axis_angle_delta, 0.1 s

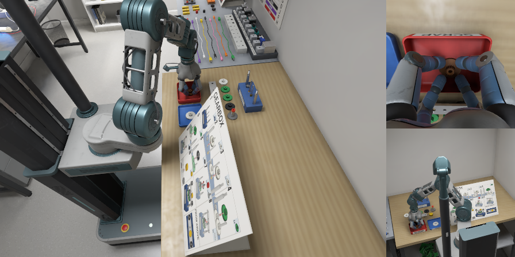R 388 287 876, 0 0 -100, 70 71 0, 32, tips 0 -25 157, 25 0 157, 0 25 158, -25 0 157. Base. Camera 372 -467 1553, 1 61 -80, 99 -9 -5

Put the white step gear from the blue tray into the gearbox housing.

position: 0.0 0.0 1.0; thumb: 0.0 0.1 0.0; index: 0.0 0.0 0.0; middle: 0.0 0.0 0.0; ring: 0.1 0.0 0.0
base: 0.0 0.0 0.0
